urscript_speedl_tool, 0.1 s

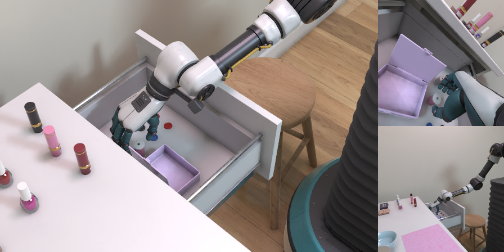R -137 1013 795, -10 99 4, -83 -7 -55, 42, tips 15 18 124, 22 76 125, 4 75 125, -12 76 122, -28 78 110. Camera 1669, -2 77 64, 100 2 0

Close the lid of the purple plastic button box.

speedl(in_tool([0.021, 0.014, -0.205, -0.18, 0.07, -0.15]), a=5)
rq_move(143)
set_thumb([0.000, 0.000, 0.000])
set_index([0.000, 0.000, 0.000])
set_middle([0.000, 0.000, 0.000])
set_ring([0.000, 0.000, 0.000])
set_little([0.000, 0.000, 0.000])
